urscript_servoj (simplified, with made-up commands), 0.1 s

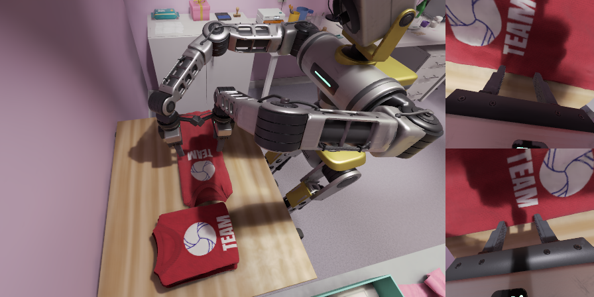R joints 91 15 -112 62 108 -77 -133, 520 -97 852, -14 0 -99, 6 100 -1, 55. L joints 99 -6 -116 89 -85 64 89, 379 -86 852, 9 0 -100, -7 -100 0, 55. Torso joints 393. Base. Camera 532 403 1455, -21 -59 -78, -96 28 5
right: servoj([1.5969, 0.2544, -1.9592, 1.0858, 1.8824, -1.3461, -2.3131])
right: rq_move(127)
left: servoj([1.7310, -0.1007, -2.0243, 1.5539, -1.4803, 1.1108, 1.5508])
left: rq_move(128)
set_torso([0.393])
set_base([0.000, 0.000, 0.0000])

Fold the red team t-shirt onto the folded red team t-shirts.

right: servoj([1.5900, 0.2562, -1.9602, 1.0834, 1.8783, -1.3413, -2.3165])
left: servoj([1.7235, -0.1079, -2.0280, 1.5451, -1.4839, 1.1076, 1.5511])
